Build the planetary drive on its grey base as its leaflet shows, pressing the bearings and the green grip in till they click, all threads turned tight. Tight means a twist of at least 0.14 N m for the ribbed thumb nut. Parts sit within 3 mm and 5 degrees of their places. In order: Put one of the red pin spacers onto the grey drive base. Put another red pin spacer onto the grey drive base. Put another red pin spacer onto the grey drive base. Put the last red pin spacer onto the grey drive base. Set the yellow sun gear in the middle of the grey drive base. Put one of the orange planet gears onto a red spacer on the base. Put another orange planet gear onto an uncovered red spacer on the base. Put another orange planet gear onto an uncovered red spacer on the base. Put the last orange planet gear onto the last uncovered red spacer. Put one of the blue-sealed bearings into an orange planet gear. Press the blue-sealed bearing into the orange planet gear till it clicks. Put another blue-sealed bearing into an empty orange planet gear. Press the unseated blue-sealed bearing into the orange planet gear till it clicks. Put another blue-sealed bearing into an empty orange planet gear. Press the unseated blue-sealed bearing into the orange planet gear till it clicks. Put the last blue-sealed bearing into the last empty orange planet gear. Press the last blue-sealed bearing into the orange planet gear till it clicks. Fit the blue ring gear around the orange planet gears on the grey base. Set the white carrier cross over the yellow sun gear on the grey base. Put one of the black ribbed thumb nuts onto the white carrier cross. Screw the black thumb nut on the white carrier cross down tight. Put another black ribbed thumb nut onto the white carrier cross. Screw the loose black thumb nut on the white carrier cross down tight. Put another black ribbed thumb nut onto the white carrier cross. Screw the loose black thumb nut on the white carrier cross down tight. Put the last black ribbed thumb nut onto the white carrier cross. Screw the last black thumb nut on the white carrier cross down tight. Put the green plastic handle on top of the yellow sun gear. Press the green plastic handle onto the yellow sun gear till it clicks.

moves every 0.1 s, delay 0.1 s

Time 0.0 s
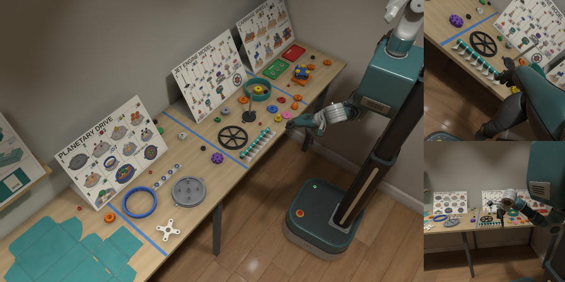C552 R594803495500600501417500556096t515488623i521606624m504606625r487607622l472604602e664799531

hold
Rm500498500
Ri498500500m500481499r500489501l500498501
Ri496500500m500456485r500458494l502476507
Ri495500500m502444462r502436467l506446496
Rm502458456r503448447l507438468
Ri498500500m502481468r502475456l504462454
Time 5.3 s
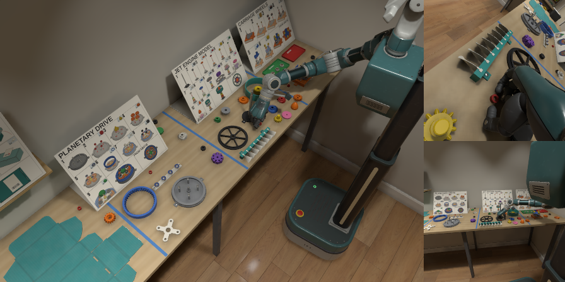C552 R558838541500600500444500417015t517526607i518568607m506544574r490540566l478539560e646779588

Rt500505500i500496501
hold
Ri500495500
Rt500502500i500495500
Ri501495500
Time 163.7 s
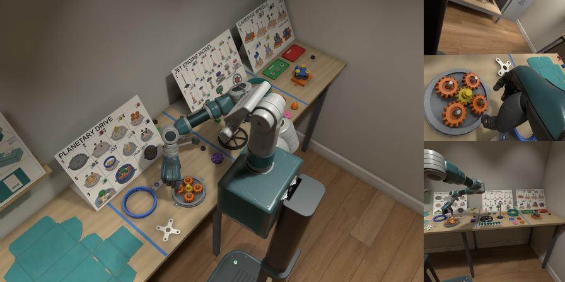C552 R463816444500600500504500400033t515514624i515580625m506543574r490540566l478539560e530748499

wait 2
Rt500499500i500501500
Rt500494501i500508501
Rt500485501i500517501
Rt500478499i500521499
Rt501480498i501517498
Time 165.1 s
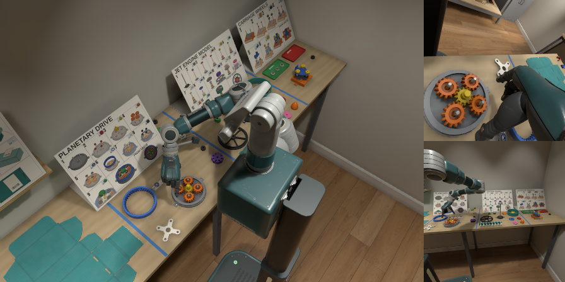C552 R462815444500600500504500400069t515489623i515603625m506543574r490540566l478539560e530748499

R495492504500497500500t500511499
R491492507500494500500t500510494i500492491
R487493510500492501500t500512487i500490486
R483495513500490500500t500512484i500489483
R481497515500488500500t501510488i501491489
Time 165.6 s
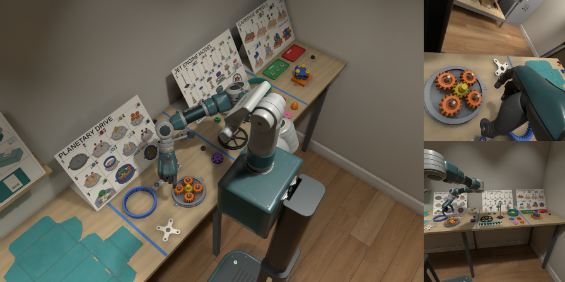C552 R459812447500600500510500401043t515506621i516586622m506543574r490540566l478539560e526747498

R479500516500487500500t501511493i501491495
R478503517500487500500t500503499i500499501m500500499r500500499l501500499e472496488
R479510516500487500500t500502499i500498500m499500500r499500500l501500500
R483516514501487500500t500502500i500497500
R489521509501490501500m500500501
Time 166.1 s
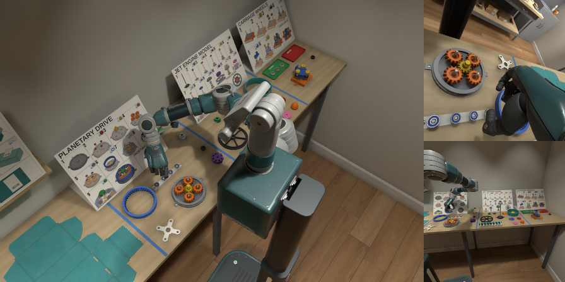C552 R447813457500600499534499406024t516520607i516574609m506543574r490540566l479539559e512746492

R494523504501494501500t500501499i500496498
R498522501501497500500t501508497i502491496m501500498r500500498l500500498
R500520500t500500499i500499499m500500499r501500500l500500499
R500516499t500500501i499503501m500500501l500500501
R500513498i499505502m500500501r500500501l500500501
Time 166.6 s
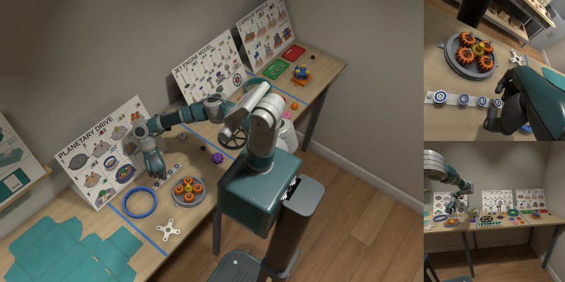C552 R444825460500600500545500410013t517526605i518565606m506543573r490540565l479539559e505751486

R500509498m500500501
R501506498
hold
R500500499
hold
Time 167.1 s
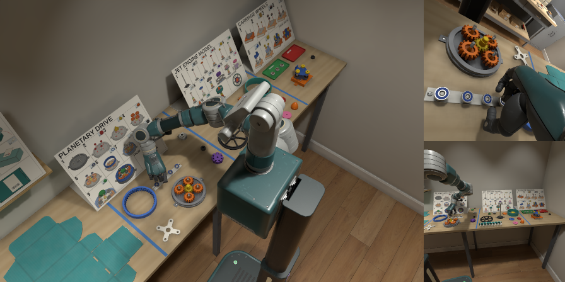C552 R444829460500600500544500410018t516524607i517570607m506543574r490540566l478539560e505753484

hold
R501504499
R502508499
R503512498
R503513498
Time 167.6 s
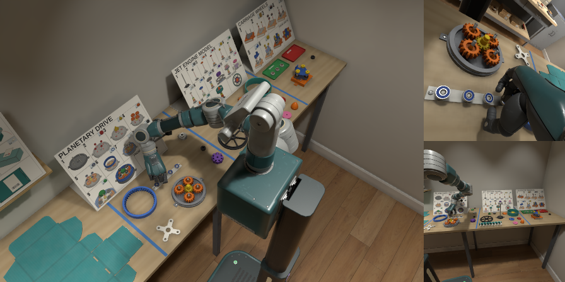C552 R444831460500600500544500410018t516524607i517570607m506543574r490540566l478539560e504754483

R502511498
R501507499
R500503498
hold
hold
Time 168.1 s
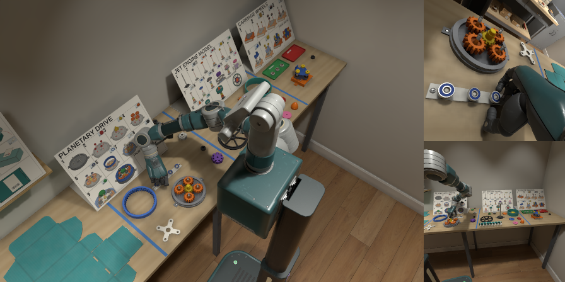C552 R445836460500600500544500410018t516524607i517570607m506543574r490540566l478539560e504756481

Rt501503499i500497500
Rt501509499i501492500
Rt501506500i500499500
Rt500502499i500498499m500500498r500500499l501500499
Rt500499500i500500499m500501500r500500501l501500500
Rt500500501i500500501m500500501r500500501
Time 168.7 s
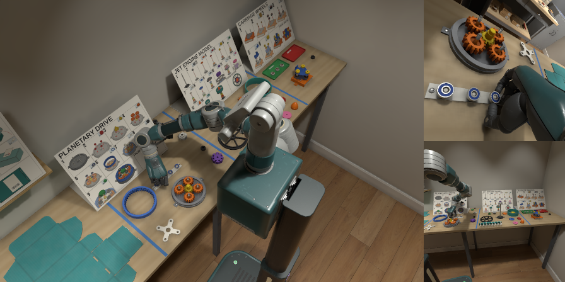C552 R444836460500600500544500410010t517530606i517567607m506543574r490540566l479539560e504756481

Rt500502501i500501501m500500501
Rt500504500
hold
Rr500500499
Rt500502500
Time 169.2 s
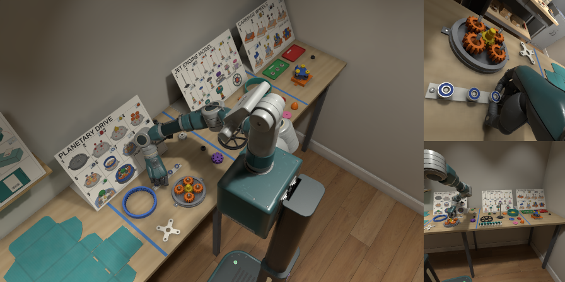C552 R444836460500600500544500410008t517532607i517567608m506544574r490540567l479539560e504756481

hold
Rt500497500i500499500
Rt500499499i500496499m500500499r500500499l500500499
Ri500497499m500500497r500500497l500500497
Ri500497499
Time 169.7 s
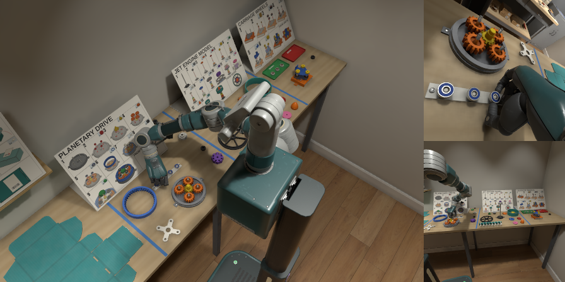C552 R444836460500600500544500410009t517531606i517566608m506544574r490540566l479539559e504756481

Rt500501499m500500497r500500497l500500497
Rm500500497r500501498l500501498
Rm500500497r500501498
R501499499r500501498l500501499
R501495499t501502500e499495502
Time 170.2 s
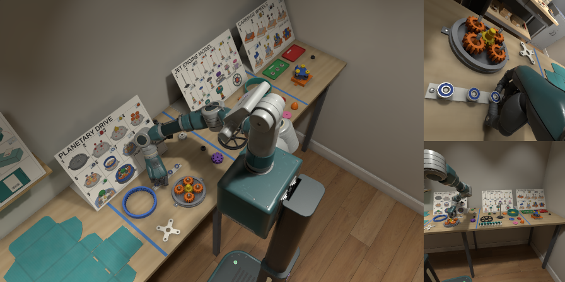C552 R444836460500600500544500410008t517532605i517565608m506544569r490541561l478540555e504756481

R501488499i501498499m500500499e500492505
R500480499l501500499e502490508
R501473498500499500500i500497499m500500499r500501499e503487510
R506467495500491500500
R513463488500482500500t500502499m500500499l500500499
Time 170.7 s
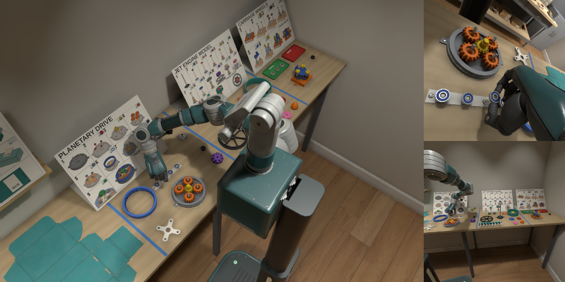C552 R445827460500600500546500411007t518532606i518564607m506544568r490542560l479540554e505752485

R526469476500469500500t500503499r500500499
R538478465500459500500i501497499m500501498r500500498
R545489459500455499500t500504499i501496499m500501498l500501499e495494499
R546498458500456499500t500504498i501496498m500501497r499501498l500501498e492498495
R542508462500464499500t500505498e492505492
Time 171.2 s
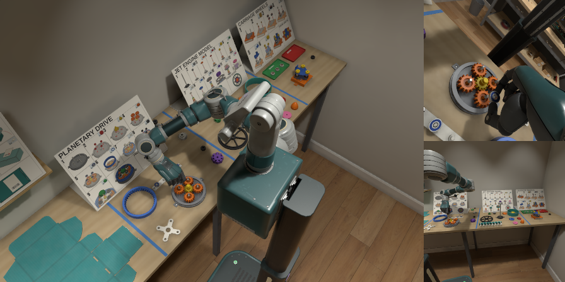C552 R460815446499600500587501451007t518532606i518564607m506544566r490542558l478541553e506746489

R534516469500474499500i500495498m500500498r500501498
R520519481500486499500
R508518492499495499500
R501511498
R500504499500500500500
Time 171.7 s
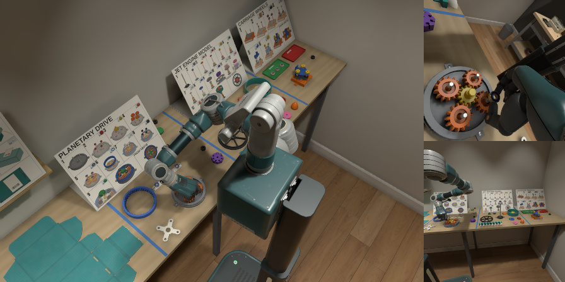C552 R474823434500600499600500490006t517533606i518564607m506545563r490543556l478541551e503750485

hold
hold
R500502497502500500500
R500505497504500499500
R500504497504500499500
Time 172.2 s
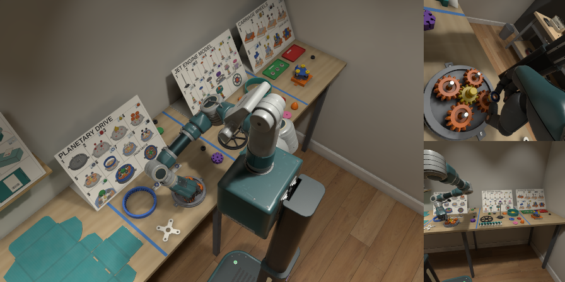C552 R474824433500600501600500490006t517533606i518564607m506545563r490543556l478541551e503751484

hold
hold
hold
hold
R501500499
hold
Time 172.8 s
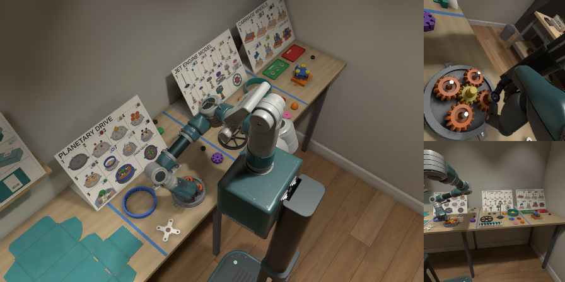C552 R474825433501600504600500490006t517533606i518564607m506545563r490543556l478541551e502751483

R501502499
R500503499
R500503499
R500503499
R500505499
R500506499
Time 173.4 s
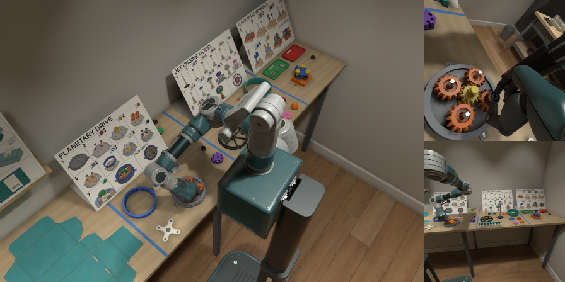C552 R474826433501600504600500490006t517533606i518564607m506545563r490543556l478541551e502752482

R500507499
R500508499
hold
R500502499
hold
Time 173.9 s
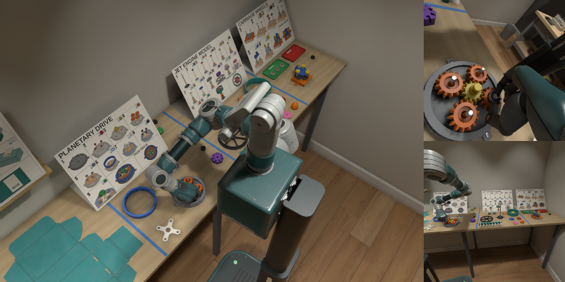C552 R474829433501600504600500490006t517533606i518564607m506545563r490543556l478541551e502753481

hold
Rt500502499i500498499
Rt500500501i500499500
Rt500499500i500501500
Rt500498500i500501500
Rt500497501i500502500
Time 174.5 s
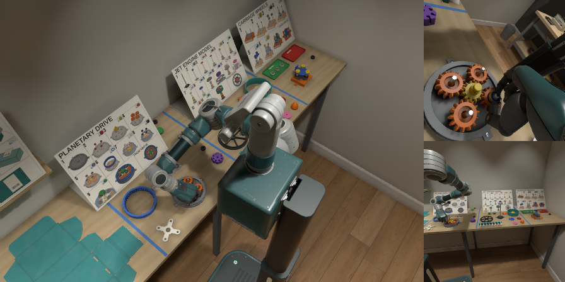C552 R474829433501600504600500490007t517533606i518565607m506545563r490543556l478541551e502753481

Rt500497501
Ri500502501
hold
R501498499499500500500t500498501i499502501
R502493501496500501500
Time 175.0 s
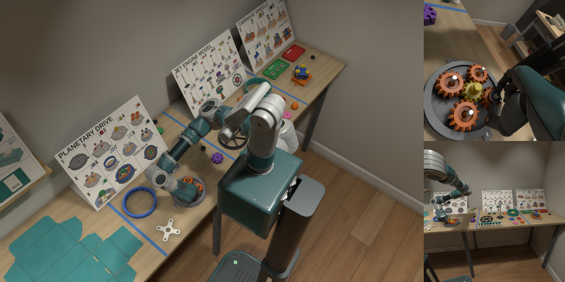C552 R474829433501600504600500490010t517530605i518566606m506545563r490543556l478541551e502753481

R502492501496500501500t500504501i500496501m500499511r500497510l501498508
R502495500
hold
R500499498i501495500
hold
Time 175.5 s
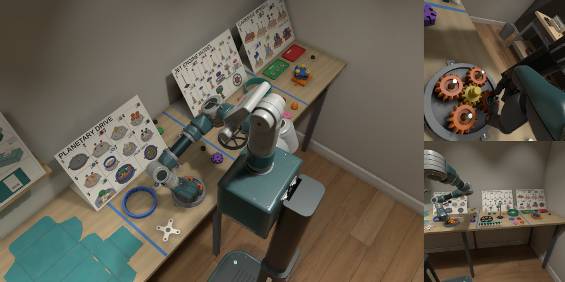C552 R474827434500600500600500490005t517533607i518564608m507543573r490540566l479539559e504752484

hold
Rt501499499i500498499
Rt501503498i501495498m500500498r500501498l500500498
R500502499t501500500i499500500m500500501r500501500l500499500
R500507499t500501499i500498499m499500500r500500499l500499500
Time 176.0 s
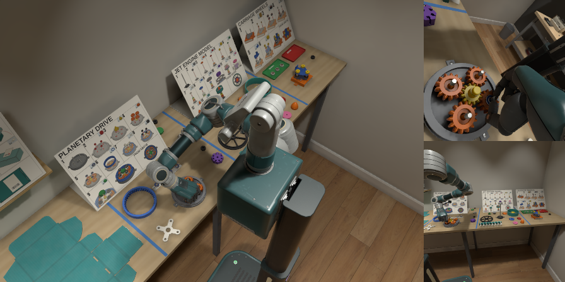C552 R474827434500600500600500490002t518534606i519559607m507544573r490540566l479539559e504752484

R500511499t499499501i499502501m500500501r500500501l500500501
R500513499
R500515499t500499502
R500519499i499503504
R500520499t500500502i499501503
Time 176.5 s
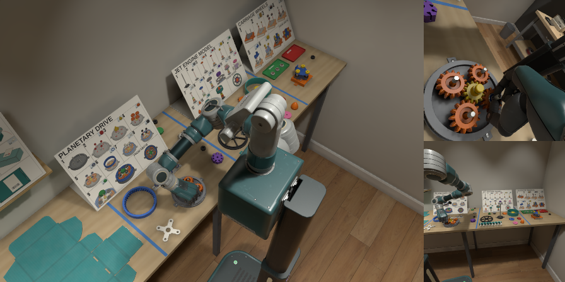C552 R474830434500600500600500490000t518536603i519559604m507544574r490541566l479539559e504754483

Rt501503502i500498503m500500498r500500498l500500498
R501519499t501505501i500495502m500500497r500500497l501500497
Rm500500497
Rm500500497r500500497l501501497
R501516499t501503502i500496503l500500499e500504498
R501512499t500499503i499499504m500500501r500500501l500500501
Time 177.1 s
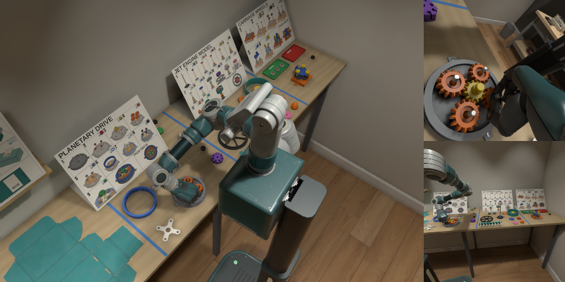C552 R474830434500600501600500490000t517537601i519559602m507544570r490540563l479539556e503754482

R501504499t500494505i499503506
R501494499t500493505i498505506r500500504
R501484499t500492505i498507505m500500502r500500502l500500502
R501475499i499506503m500500502r500500502
R499472504500502500500t500495500i499505500m500500502l500500502
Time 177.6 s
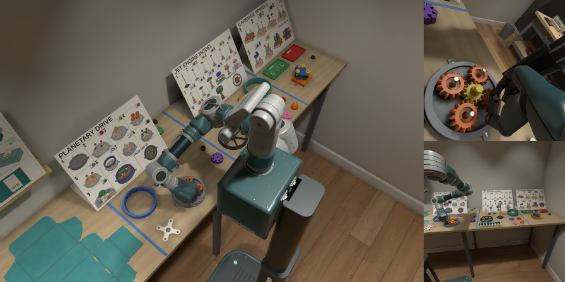C552 R474827434500600500600500490008t517531606i518563608m507544572r490540565l479539557e503752484

R495474514500505500500t500493500i500506499m499500502
R489480527500509500500t500495500i500504499
R483488540500513500500t500497500m500500501e513485515
R480494547500516500500e511488512
R479498549500518500500e510492509
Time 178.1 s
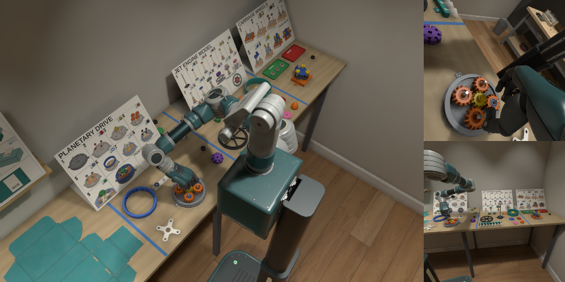C552 R470815445500600500597500478018t517524607i517570608m506543574r490540566l479539559e508745490

R480505549500518500500e506497505
R480511548500518500500
R483519539501515500500
R489528525501509500500
R495529511501504501500
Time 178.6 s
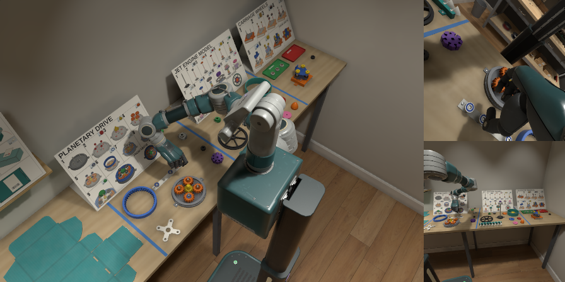C552 R459819472500600499585499448018t517523607i517570608m506544574r490540566l479539559e510744492

R498522503
R500512499
R500505498
R501501498500500500500
hold
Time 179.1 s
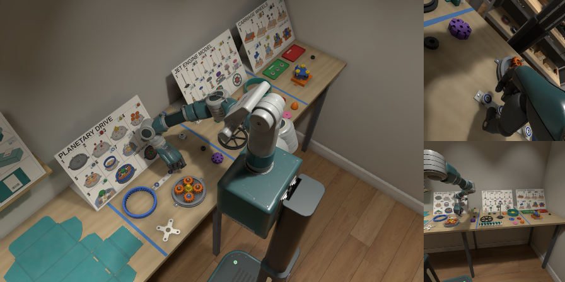C552 R458829475500600500583500445018t517523607i517570608m506544574r490540566l479539559e508749488

hold
hold
R501504499
R502509499
R502513499
R501513499
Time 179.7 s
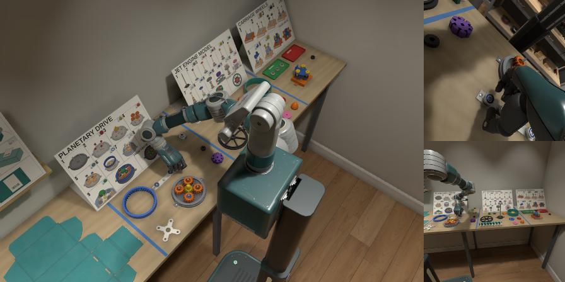C552 R458832475500600499583500445018t517523607i517570608m506544574r490540566l479539559e508750488

R501511499
R501508499
hold
hold
Rt500503500i500497500
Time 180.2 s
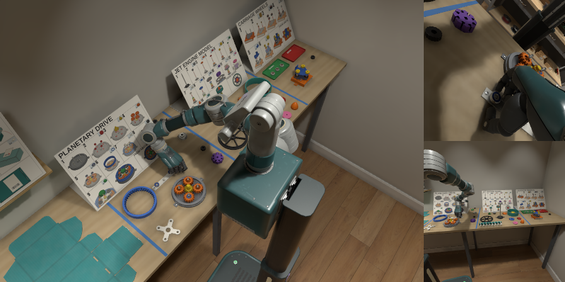C552 R458837475500600499583500445018t517523607i517570608m506544574r490540566l479539559e507753486

Rt500509500i501492500
Rt500505500i500499500
Rt500503499i500498499m500500498r500500499l500500499
Rt500502498i500497498m500500497r500500497l500500497
Rt500503498m500500497l501500497
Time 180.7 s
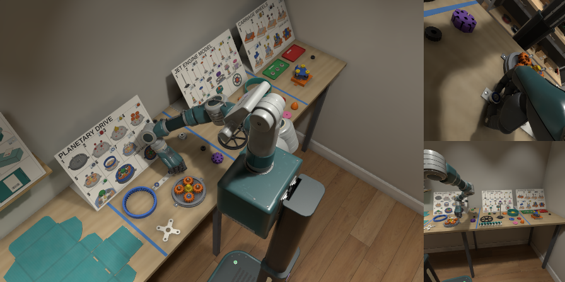C552 R458836475500600499583500445010t517529606i517566607m506544573r490540565l479539559e507753486

Ri501496499m500500497r500500497
Rt501503499i501495499m500500497r500500497l501501498
Rm500500497l500500498
Rt501503499m500500497r499500497l500500498
Rt500504499i500495498m500500497r499500497l500500498
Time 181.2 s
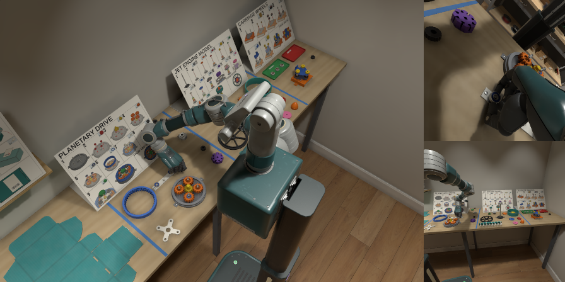C552 R458836475500600499583500445007t518532605i518564607m507544569r491540561l479540555e507753486

Ri501495498m500500497l500501498
Ri501494498m500500497r500501497l500501498
R501499499m500500497l500501498
R501494499m500501498
R500488499r500501499l500501499e500493504
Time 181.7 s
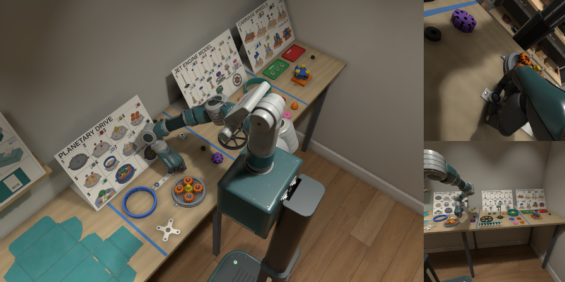C552 R459836475500600500583500445007t517532605i518563607m507544564r490541557l478541552e507753486

R500480499e501488507
R502474498500501500500e505486510
R505467494500505500500i501496498m500501499r500502499e511485514
R511464486500511500500e519486518
R521469473500518500500e532490521
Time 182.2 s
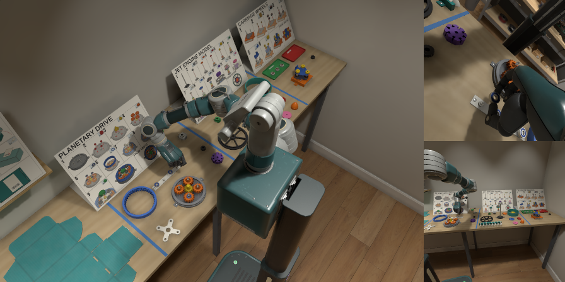C552 R459823474499600500580500440007t517532606i518563607m507545563r490543556l478542551e511746491

R532478460500524499500e540497520
R538488453500527499500e544502517
R539498451499527499500e543506512
R534509456499522500500e535508507
R527516464499515500500
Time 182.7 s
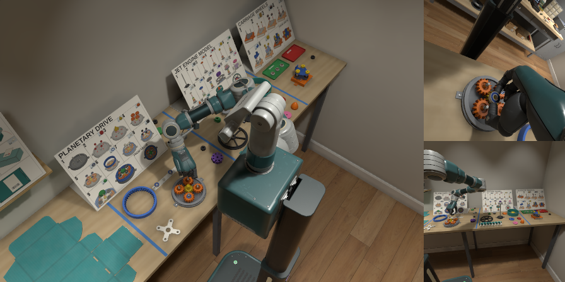C552 R477815452500600500547500412008t517532606i518563607m506546562r490543556l478542551e531744501

R516519478499508500500
R506518491
R501511498
hold
R500500499500500500500
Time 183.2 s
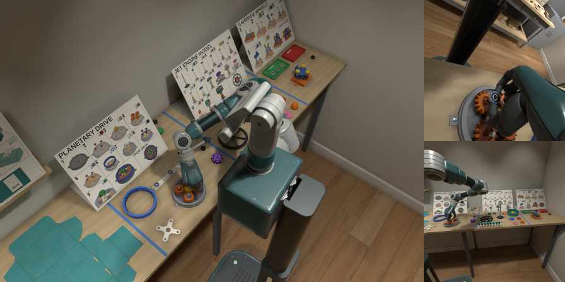C552 R482823445500600500538500408008t517532606i518563607m506546562r490543556l478542551e537749501

hold
R500500499
R499503499
R499505498
hold
R500501499
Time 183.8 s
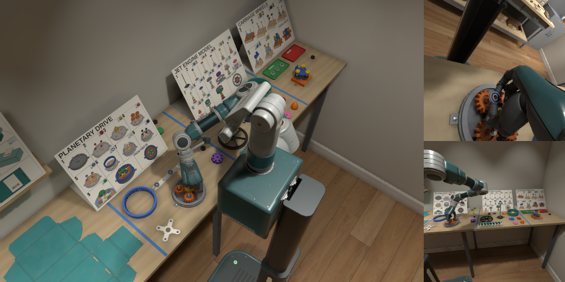C552 R482825445500600499538500407008t517532606i518563607m506546562r490543556l478542551e537750500

hold
hold
R501501498
R501503498
R500504498
R500504499
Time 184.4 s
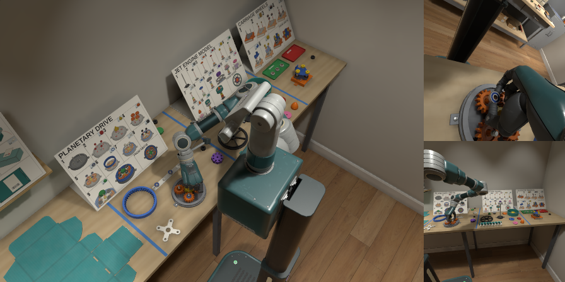C552 R482826445500600499538500408008t517532606i518563607m506546562r490543556l478542551e537750500

R500505499
R501506499
R500507499
R500506499
R500504499
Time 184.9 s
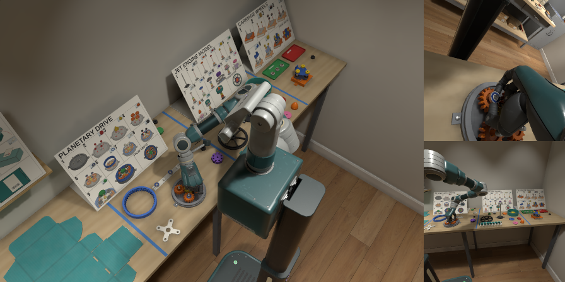C552 R482829445500600499538500407008t517532606i518563607m506546562r490543556l478542551e537752499

Rt502504499
hold
hold
Rt500502500i500498500
Rt499500500i500499500
